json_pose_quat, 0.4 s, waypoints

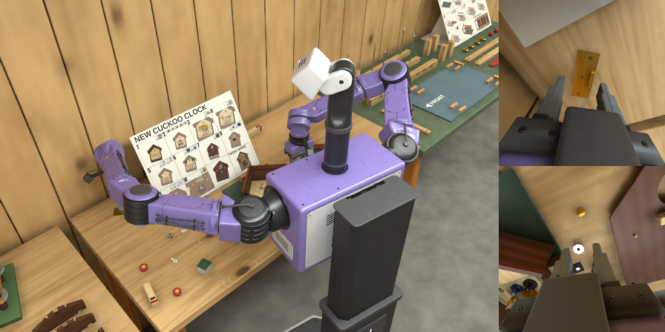R 407 -137 893, 0 -1 -100, 0 -100 1, 34. L 586 468 894, 0 0 -100, -91 41 0, 51. Base. Camera -691 637 2031, 68 -35 -64, -50 -87 -5
{"right": {"position": [0.407, -0.137, 0.893], "rotation": [0.004, 1.000, 0.000, -0.002], "gripper": 0.034}, "left": {"position": [0.586, 0.468, 0.894], "rotation": [0.001, -0.541, 0.841, 0.000], "gripper": 0.051}, "base": [0.000, 0.000, 0.000]}

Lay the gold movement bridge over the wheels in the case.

{"right": {"position": [0.403, -0.131, 0.870], "rotation": [-0.002, 1.000, 0.001, 0.001]}, "left": {"position": [0.583, 0.468, 0.862], "rotation": [-0.003, -0.548, 0.836, 0.001]}}
